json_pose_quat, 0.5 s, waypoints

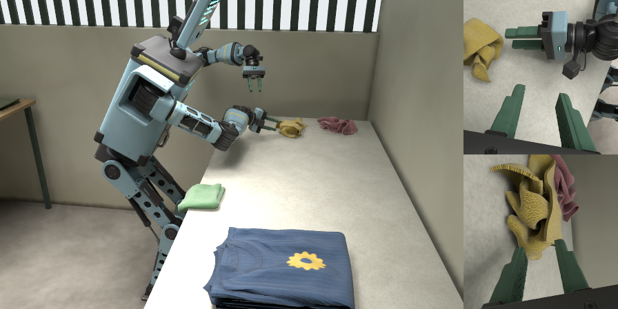R 538 223 860, 87 35 -34, 31 13 94, 32. L 429 351 1004, 17 -62 -76, -95 -31 3, 36. Base. Camera 554 -1647 1540, -11 90 -41, 99 12 0
{"right": {"position": [0.538, 0.223, 0.860], "rotation": [0.323, 0.456, 0.680, 0.475], "gripper": 0.032}, "left": {"position": [0.429, 0.351, 1.004], "rotation": [0.215, 0.762, -0.548, 0.269], "gripper": 0.036}, "base": [0.000, 0.000, 0.000]}

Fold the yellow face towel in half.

{"right": {"position": [0.596, 0.250, 0.858]}, "left": {"position": [0.429, 0.352, 1.003]}}
